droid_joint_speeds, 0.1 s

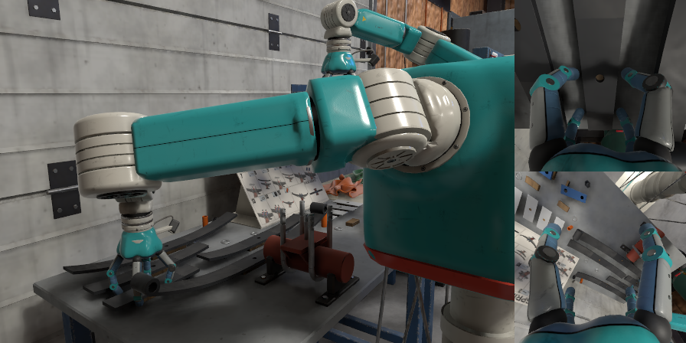R joints 112 53 -70 99 -61 101 164, 398 -132 371, 0 0 -100, 0 100 0, 126, tips 0 -73 123, 72 0 123, 0 72 123, -72 0 123. L joints 63 65 -74 86 -94 73 -92, 498 379 21, 0 -1 -100, -59 -81 1, 80, tips 0 47 123, 46 0 123, 0 -47 123, -47 0 123. Torso joints 430. Base. Camera -201 705 381, 72 -67 -17, -68 -73 -3

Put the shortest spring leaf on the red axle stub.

[0.00, 0.00, 0.00, -0.01, 0.00, 0.00, 0.00, 0.00, 0.000, 0.000, 0.000, 0.000, 0.000, 0.000, 0.000, 0.000, 0.000, 0.000, 0.000, 0.000, 0.00, 0.00, 0.00, -0.01, 0.00, 0.00, 0.00, 0.42, 0.000, -0.050, -0.001, -0.056, 0.000, 0.006, 0.000, 0.053, 0.006, 0.052, 0.000, 0.005, 0.000, 0.000, 0.000, 0.00]
